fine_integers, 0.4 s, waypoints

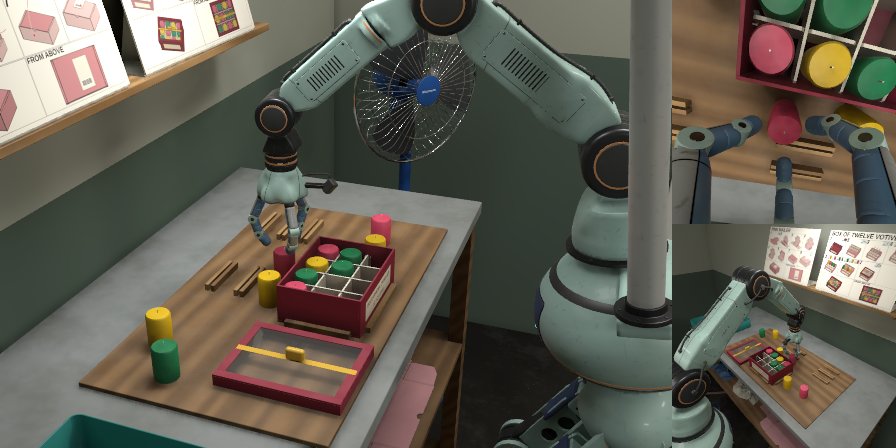R 539 73 91, -1 0 -100, 31 95 0, 50, tips 0 -34 146, 28 17 146, -29 17 146. Base. Camera -13 1304 776, 31 -85 -44, -94 -34 0
53922,7297,9101,-4858,-30941,26,5040,0,-3374,14617,2824,1654,14635,-2864,1665,14627,0,0,0

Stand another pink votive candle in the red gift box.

53937,7250,7430,-4851,-30953,22,5374,0,-3530,14613,2991,1730,14631,-3025,1789,14623,2,-1,0
